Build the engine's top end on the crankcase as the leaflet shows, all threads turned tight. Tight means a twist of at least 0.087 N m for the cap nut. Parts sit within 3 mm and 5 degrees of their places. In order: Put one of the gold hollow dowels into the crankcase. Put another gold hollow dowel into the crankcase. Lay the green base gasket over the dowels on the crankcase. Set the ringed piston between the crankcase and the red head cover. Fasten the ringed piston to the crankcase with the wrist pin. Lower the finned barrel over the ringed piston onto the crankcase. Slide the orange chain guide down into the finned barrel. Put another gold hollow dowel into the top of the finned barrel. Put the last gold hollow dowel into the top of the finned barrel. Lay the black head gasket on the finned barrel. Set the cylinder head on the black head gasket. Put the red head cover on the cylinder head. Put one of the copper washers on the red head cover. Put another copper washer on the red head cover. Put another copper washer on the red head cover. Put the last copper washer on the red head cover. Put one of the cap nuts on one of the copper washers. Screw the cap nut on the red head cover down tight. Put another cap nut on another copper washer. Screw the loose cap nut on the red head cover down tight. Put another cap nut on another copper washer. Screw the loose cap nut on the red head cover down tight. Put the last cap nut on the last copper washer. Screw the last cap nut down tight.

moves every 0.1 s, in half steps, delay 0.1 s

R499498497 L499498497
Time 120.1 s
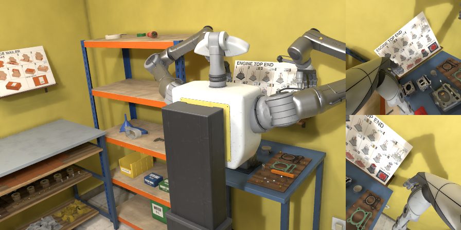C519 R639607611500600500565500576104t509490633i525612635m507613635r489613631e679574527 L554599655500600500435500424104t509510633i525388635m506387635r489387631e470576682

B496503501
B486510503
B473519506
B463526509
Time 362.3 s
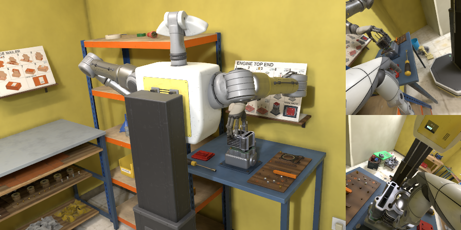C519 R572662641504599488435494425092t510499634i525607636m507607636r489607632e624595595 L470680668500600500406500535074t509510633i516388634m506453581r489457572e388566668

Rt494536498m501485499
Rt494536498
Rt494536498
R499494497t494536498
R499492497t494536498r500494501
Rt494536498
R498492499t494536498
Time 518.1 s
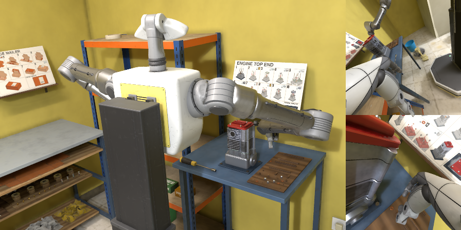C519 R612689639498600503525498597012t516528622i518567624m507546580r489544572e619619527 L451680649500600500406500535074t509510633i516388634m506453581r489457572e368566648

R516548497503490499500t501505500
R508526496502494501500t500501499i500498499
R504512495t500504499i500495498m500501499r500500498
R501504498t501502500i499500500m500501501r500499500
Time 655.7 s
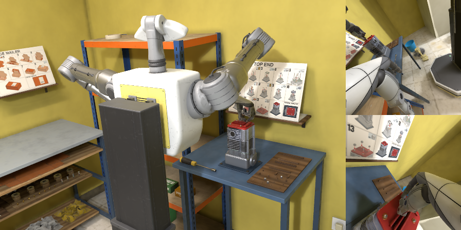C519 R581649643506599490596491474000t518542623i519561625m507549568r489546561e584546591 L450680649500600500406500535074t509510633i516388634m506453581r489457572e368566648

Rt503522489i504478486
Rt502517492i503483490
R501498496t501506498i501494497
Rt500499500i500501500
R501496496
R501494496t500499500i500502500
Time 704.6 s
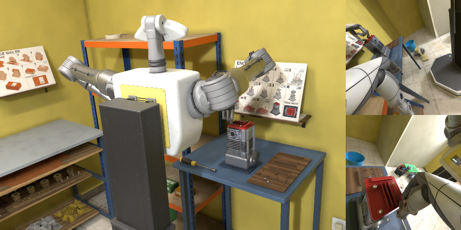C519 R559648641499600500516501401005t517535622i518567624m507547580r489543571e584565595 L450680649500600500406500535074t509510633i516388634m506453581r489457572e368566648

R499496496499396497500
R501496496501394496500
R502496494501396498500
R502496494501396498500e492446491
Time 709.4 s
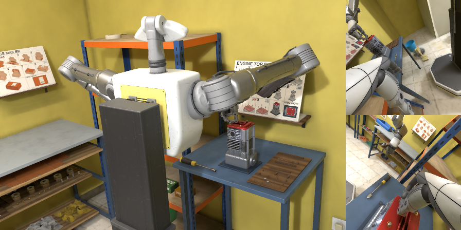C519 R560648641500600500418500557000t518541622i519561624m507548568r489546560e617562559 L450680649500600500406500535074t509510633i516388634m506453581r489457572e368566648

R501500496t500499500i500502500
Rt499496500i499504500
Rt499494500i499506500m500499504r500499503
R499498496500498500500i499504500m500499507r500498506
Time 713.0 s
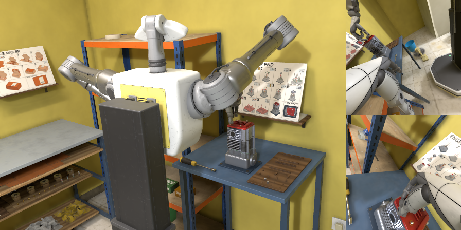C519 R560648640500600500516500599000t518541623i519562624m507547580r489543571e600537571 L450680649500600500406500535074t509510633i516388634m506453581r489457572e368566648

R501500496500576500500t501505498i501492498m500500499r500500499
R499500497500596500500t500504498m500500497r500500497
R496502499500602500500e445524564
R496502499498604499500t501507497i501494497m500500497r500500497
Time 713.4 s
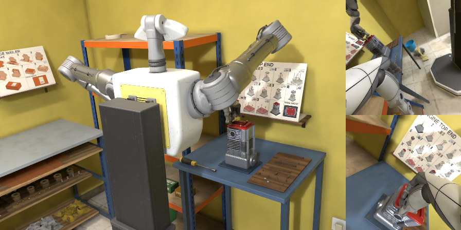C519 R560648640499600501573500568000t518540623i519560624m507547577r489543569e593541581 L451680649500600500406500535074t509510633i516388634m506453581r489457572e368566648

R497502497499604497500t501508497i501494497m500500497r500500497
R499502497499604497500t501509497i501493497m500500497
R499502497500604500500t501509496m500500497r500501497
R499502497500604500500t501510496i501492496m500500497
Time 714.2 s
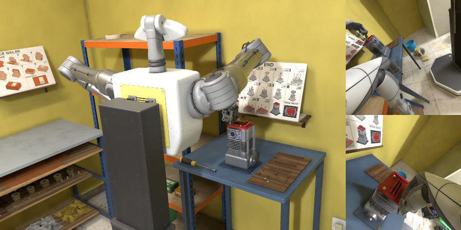C519 R559648640500600500568500427000t518541623i519560624m507548571r489545563e582560596 L450680649500600500406500535074t509510633i516388634m506453581r489457572e368566648

R501502498500604500500
R501502498500604500500t501513495m500501498r500501498
R503502499500604500500t501512495
R503502499502604501500t501513495
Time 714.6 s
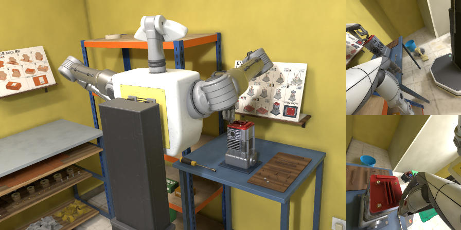C519 R559648641500600499496499400000t518541623i519560624m507549568r489546561e586570594 L450680649500600500406500535074t509510633i516388634m506453581r489457572e368566648

R503502499503604499500
R503502499500604500500
R503502497499604502500
R503502497502604501500t501512495e570508434
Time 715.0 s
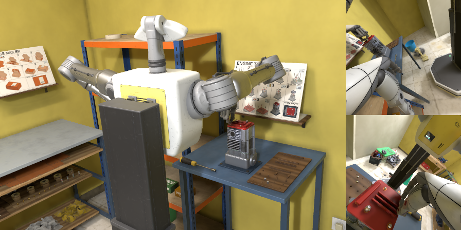C519 R559648641501600499427500432000t518541623i519560624m507549568r489546561e599575584 L450680649500600500406500535074t509510633i516388634m506453581r489457572e368566648

R503502497502606501500
R503502497499604502500
R504502495499604502500t501513495
R504502495501604503500
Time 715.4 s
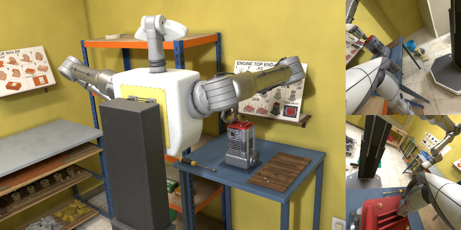C519 R560648641501600499400501503000t518541623i519560624m507549568r489546561e613573568 L450680649500600500406500535074t509510633i516388634m506453581r489457572e368566648

R504500495501590503500e534464442
R502500494501570503500t501510496i502491496
R501500496501546503500t501504498i501496498
R501500496501526503500t500499500i500500499
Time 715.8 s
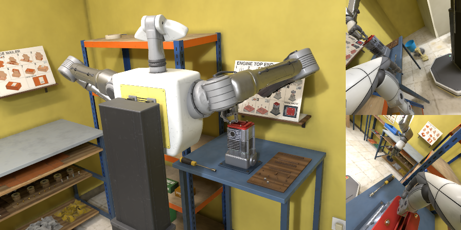C519 R560648641500600500416500554000t518541623i519560624m507549568r489546561e617564559 L450680649500600500406500535074t509510633i516388634m506453581r489457572e368566648

Ri500501500
Rt500499500
Rt500498500i500502500
Rt499497500i499503500
Rt499495500i498506500m500499503r500499503
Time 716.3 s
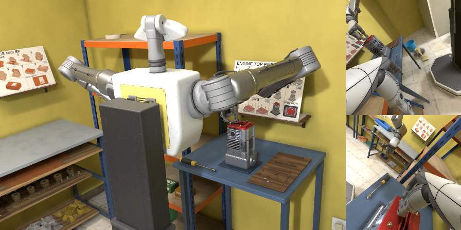C519 R560649641500600500418500557000t518539623i519562623m507549568r489546561e618564558 L450680649500600500406500535074t509510633i516388634m506453581r489457572e368566648

Rm500498507r500499506
R499498497500480500500i500502500m500498508r500497507
R499498497500452500500m500499508r500498507
R501500498500426500500
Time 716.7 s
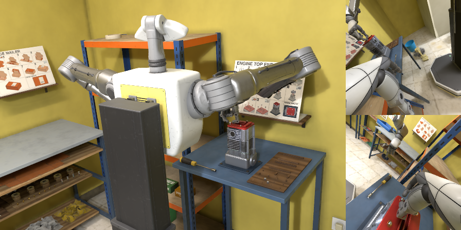C519 R560649641500600500412500548006t517535623i518567624m507546575r489544567e617568560 L450680649500600500406500535074t509510633i516388634m506453581r489457572e368566648

R501498498500408500500r500500503
R498498499498398499500m500501502
R496498499498396499500r500500501
R497496497499396497500
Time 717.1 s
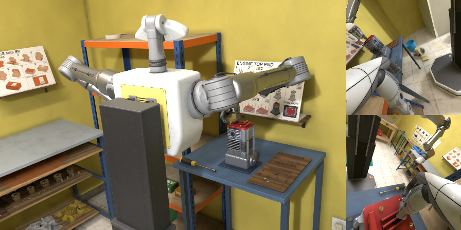C519 R560649641499600500402499480006t517535623i519567624m507547579r489543571e608575574 L451680649500600500406499535074t509510633i516388634m506453581r489457572e368566648

R497496497499396497500
R497498497499396497500
R499498497499396497500
R499498496499396497500
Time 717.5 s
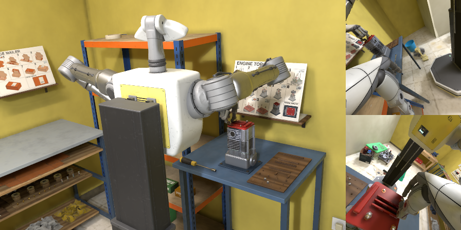C519 R560648641499600500446500416006t517535623i519567624m507547580r489543571e593574589 L450680649500600500406500535074t509510633i516388634m506453581r489457572e368566648

R499498496499396496500e435464544
R499498496501396496500
R497496495501394498500
R500496494499396497500
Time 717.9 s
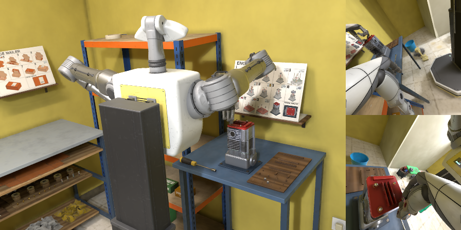C519 R559649641499600500522501402006t517535623i519567624m507547580r489543571e584566595 L450680649500600500406500535074t509510633i516388634m506453581r489457572e368566648

R502496494501396496500
R501498496501396498500
R501498496501396498500
R501496496501396498500
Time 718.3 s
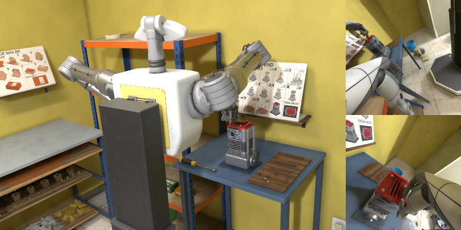C519 R559649640500600500585500447006t517535623i519567624m507547580r489543571e582555594 L450680649500600500406500535074t509510633i516388634m506453581r489457572e368566648

R501496496503396499500
R502496494502396501500e523452469
R502498494500396500500
R501498496500396500500
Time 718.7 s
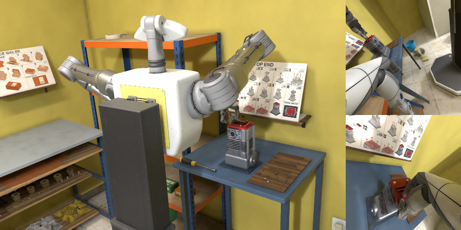C519 R560648640500600500597500523006t517535623i519567624m507547580r489543571e587545588 L450680649500600500406500535074t509510633i516388634m506453581r489457572e368566648

R503498497502396501500
R503498497502396501500e553476441
R501498496501398503500t500502500i500499500
R502498494501412503500t501505500i500496500
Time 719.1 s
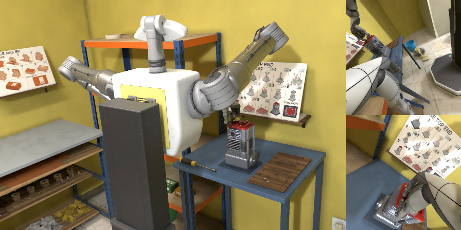C519 R560649640501600499551500586006t517535623i519567624m507547580r489543571e598539575 L451680649500600500406500535074t509510633i516388634m506453581r489457572e368566648

R502498494501430503500t501506500i500495500e524486464
R503498499501458503500t501506500i500495500
Rt501506500i501495500
R501498496501518503500t501506500i500501500
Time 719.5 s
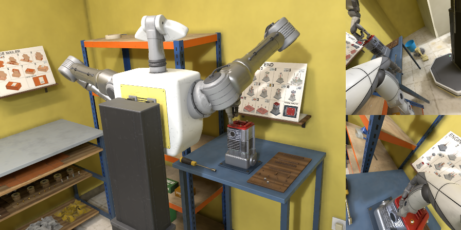C519 R560649640501600500510500600000t518541623i519562624m507547580r489543571e601537570 L451680649500600500406500535074t509510633i516388634m506453581r489457572e368566648

R499500496501548503500t501504498i501497498
R499500497500574500500t501505497i501495497m500500497r500501498e474520542
R499500497500594500500t500504497r500500497
R498500499500602500500t501506498i501494498m500500496r500500497
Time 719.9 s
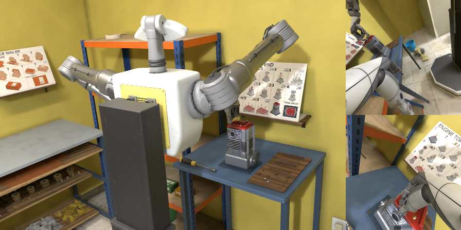C519 R560649640499600500549500587000t518542623i519562623m507547579r489544570e597541577 L451680649500600500406499535074t509510633i516388634m506453581r489457572e368566648

R498500499501604498500t501507498i501494498m500500497r500500497e444526564
R499500497499606497500t501509497i501493497m500500497r500500497
R499500497499604497500t501510496m500500497
R498500499500604500500t501510496i501492496m500500497r500501497
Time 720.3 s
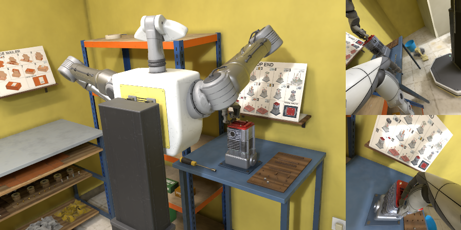C519 R560648640500600501593500536000t518541623i520561624m507547575r489544567e589545586 L450680649500600500406500535074t509510633i516388634m506453581r489457572e368566648

R500500500500604500500t501511496i501491496m500500497
R500500500500604500500t501512495m500500497r500501498
R500502500501604498500t502513495i502490495r500501498
R501502498500604500500t501513494i502489494m500501498r500501498
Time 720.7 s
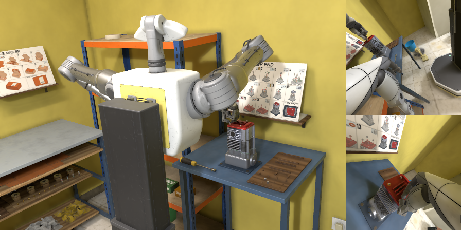C519 R559648640500600500587500451000t518542623i519561624m507547571r489545564e582558595 L450680649500600500406500535074t509510633i516388634m506453581r489457572e368566648

R501502498500604500500
R503502499500604500500t501513494m500501498r500501498e505550504
R503502499500604500500
R503502499500604500500
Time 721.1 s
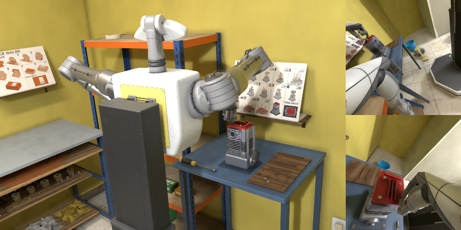C519 R559648641500600499527499404000t518542623i519561624m507549569r489546561e584568595 L450680649500600500406500535074t509510633i516388634m506453581r489457572e368566648

R503502497502604501500
R503502497502604501500
R503502497500606500500
R503502497500606500500
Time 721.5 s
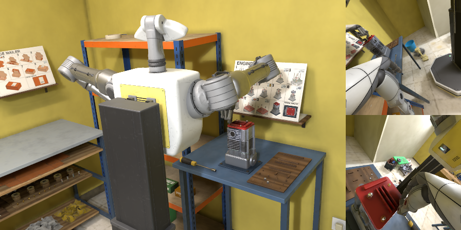C519 R559648641500600500452500413000t518542623i519561624m507549568r489546560e595576587 L450680649500600500406500535074t509510633i516388634m506453581r489457572e368566648

R503502497500604500500e565510437
R504500495502604501500
R502500494501604503500
R502500494501606503500
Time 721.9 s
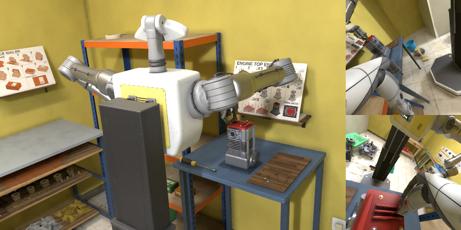C519 R560649641501600500404501472000t518542623i519561624m507549568r489546560e610575572 L450680649500600500406500535074t509510633i516388634m506453581r489457572e368566648

R502500494499604502500
R502500494499590502500
R502500494501572503500t501511495i502490495
R499500496501548503500t501505498i501496498
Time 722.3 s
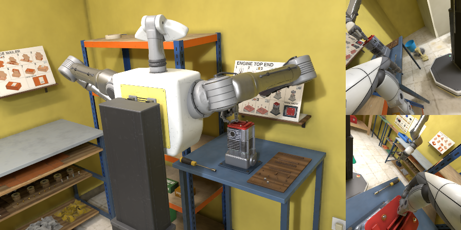C519 R560649641501600499409501542000t518542623i519562624m507549568r489546560e618569559 L450680649500600500406500535074t509510633i516388634m506453581r489457572e368566648

R499500496501528503500t500499500i500501500
hold
Rt500499500
Rt500499500i500502500
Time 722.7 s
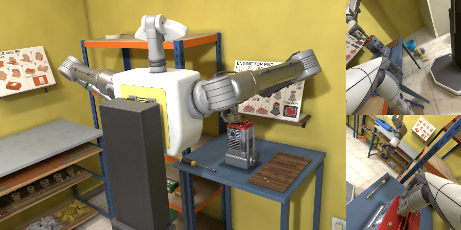C519 R560649641500600500418500557000t518541623i519562624m507549568r489546560e618567557 L451680649500600500406500535074t509510633i516388634m506453581r489457572e368566648

Rt499497500i499503500
Rt499493500i499505500m500499502r500499502
Ri499503500m500499506r500499505
R501498498500484500500t500496500i500501500m500498508r500497507
R501498498500460500500t500499500m500499508r500498507
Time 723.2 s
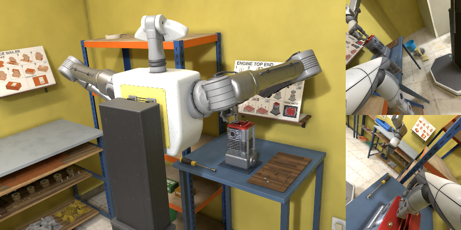C519 R560649641500600500417500556006t517535622i518567624m507547572r489545564e618568558 L450680649500600500406500535074t509510633i516388634m506453581r489457572e368566648

R499500497500432500500m499500506r500499505
R499498497500410500500m499500502r500500504
R498498499498400499500m500500502
R498498499498396499500
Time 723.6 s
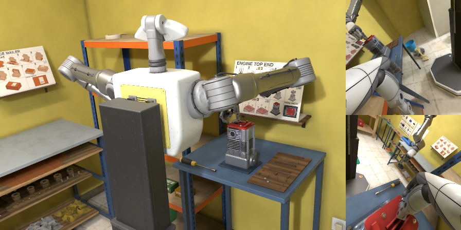C519 R560649641499600500400499503006t517534622i518567624m506547578r489544570e612576569 L451680649500600500406499535074t509510633i516388634m506453581r489457572e368566648

R497496497499396497500e429502588
R497496497499396497500m500501501
R497498497499396497500
R499498496499394497500
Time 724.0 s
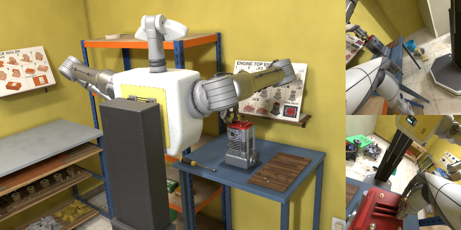C519 R560648641499600500427499432006t517535622i518567624m507547580r489544571e598576585 L450680649500600500406500535074t509510633i516388634m506453581r489457572e368566648

R499498496499394496500
R499498496501396496500
R499496496501396496500
R499496496499396496500e453454527
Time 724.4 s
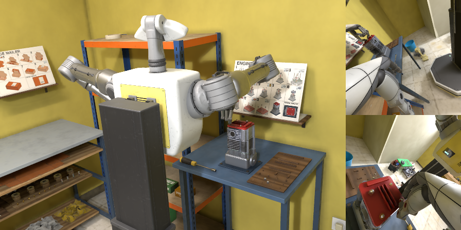C519 R559649641499600501498501400006t517535622i518567624m507547580r489544571e587570594 L450680649500600500406500535074t509510633i516388634m506453581r489457572e368566648

R499498496499396496500
R499498496501394498500
R502496494501396498500
R504496495501396498500
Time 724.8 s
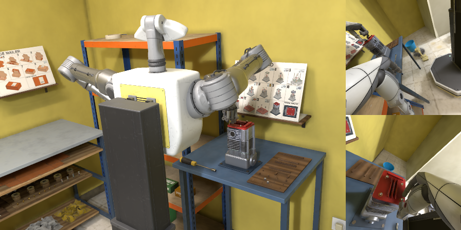C519 R559649640499600500570501429006t517535622i518567624m507547580r489544571e583559595 L450680649500600500406500535074t509510633i516388634m506453581r489457572e368566648

R503498497501396498500
R501498496501396498500
R501496496501396498500
R501496496502398501500
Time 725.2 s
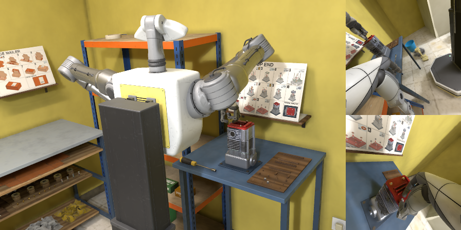C519 R560649640500600500600500500006t517535622i518567624m507547580r489544571e586549590 L450680649500600500406500535074t509510633i516388634m506453581r489457572e368566648

R502498494502398501500e540460454
R502498494502396501500
R501498496499398502500
R503498497501398503500t500501500e554482438
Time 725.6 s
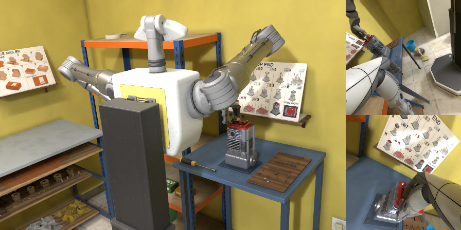C519 R560649640500600500570500572006t517535622i518566624m507547580r489544571e596542579 L450680649500600500406500535074t509510633i516388634m506453581r489457572e368566648

R503498497501408503500t501504500i501496500
R501498496501426503500t501505500i501495500
R501498498503452503500t501505500i500495500
Rt501505500i500495500
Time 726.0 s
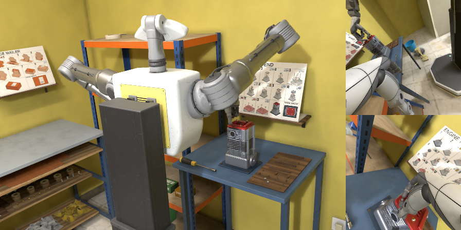C519 R560649640501600500514500599001t518538622i519563624m507547580r489544571e603539570 L451680649500600500406500535074t509510633i516388634m506453581r489457572e368566648

R501498496501512503500t501505500i499500500
R501498496499540502500t501505500
R499500496500566500500t500503499i501496498e475518538
R499500497500588500500t500505497i501492497m500500498r500500498
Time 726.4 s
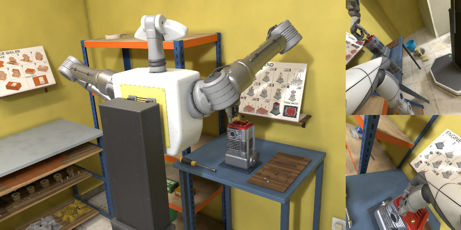C519 R560649640499600500529500596000t518542623i519562624m507547580r489544571e601541573 L450680649500600500406500535074t509510633i516388634m506453581r489457572e368566648

R498500499500598500500t500504497m500500496r500500497
R498500499499598497500t500506497r500500497e443524566
R497500497499600497500t501508497i501493497m500500497r500500497
R497500497501600498500t501510496m500500497r500500497
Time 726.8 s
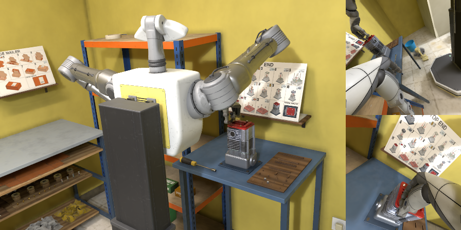C519 R560649640499600500580500560000t518540623i519560624m507547577r489544569e594544582 L450680649500600500406500535074t509510633i516388634m506453581r489457572e368566648

R499500497500600500500
R498500499500600500500t501511496i501492496m500500497r500501497
R498500499500600500500t501512495i502491495m500500497
R498502499500600500500
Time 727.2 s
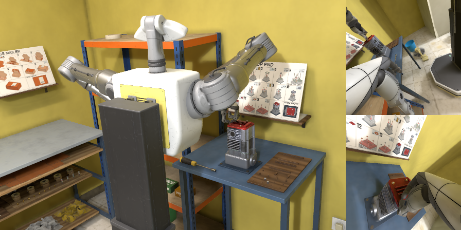C519 R560648640500600501598500479000t518541623i519560624m507548573r489544565e584555593 L450680649500600500406500535074t509510633i516388634m506453581r489457572e368566648

R500502500500600500500t501513495i502489495m500500497r500501498e480548523
R500500500500598500500t501513494i502488494m500500497r500501497
R500500500500598500500t502513494
R503502499500600500500t501513494m500501498r500501498e500538506
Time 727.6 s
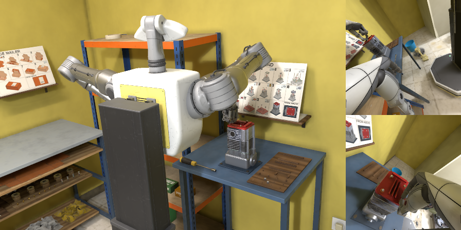C519 R559648640500600500558500418000t518541623i519560624m507548570r489545562e583565596 L450680649500600500406500535074t509510633i516388634m506453581r489457572e368566648

R503502499500590500500
R503500499503574499500t501513495i502489495
R503500499502552501500t501506498i501495498
R503500499500530500500t500499500i500499500m500499501
